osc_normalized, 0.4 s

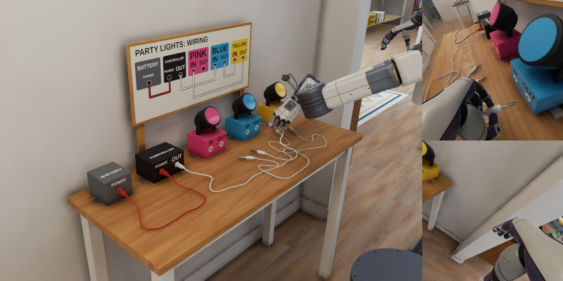R 376 -443 1110, 0 0 -100, 100 0 0, 96, tips 15 -12 123, 21 106 124, 4 106 125, -13 107 122, -28 104 102. L 590 191 857, 37 -3 -93, 0 -100 4, 2, tips 17 -34 106, 19 -58 107, 7 -45 62, -10 -43 56, -22 -42 50. Base. Camera -233 1504 1519, 60 -67 -43, -74 -67 1

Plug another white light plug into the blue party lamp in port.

[0.000, 0.000, 0.000, 0.000, 0.000, 0.000, -1.00, 0.000, 0.000, 0.000, 0.000, 0.000, 0.000, 0.000, 0.000, 0.000, 0.000, 0.000, 0.000, 0.000, 0.000, 0.000, 0.080, 0.350, -0.133, 0.000, 0.000, 0.000, 1.00, 0.000, 0.000, 0.000, 0.000, 0.000, 0.000, 0.000, 0.000, 0.000, 0.000, 0.000, 0.000, 0.000, 0.000, 0.000, 0.000, 0.000, 0.000]
